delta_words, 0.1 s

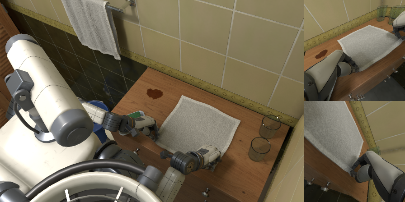R 118 992 390, 35 92 -19, 51 -2 86, 0, tips 15 39 122, 17 55 123, 7 45 63, -10 43 56, -22 42 51. L -98 992 518, 27 93 -25, -69 0 -73, 0, tips 18 -44 126, 18 -58 126, 6 -45 63, -10 -43 56, -22 -42 51. Camera 1011, -9 81 58, 99 11 0

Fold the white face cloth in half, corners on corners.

R right 6 up 29 away 7 tipaway 0t501511496i501490496m500500500r499500500l500500500 L right 6 up 29 away 7 tipright 1t499479492i502520492m500500500r500500500l500500500
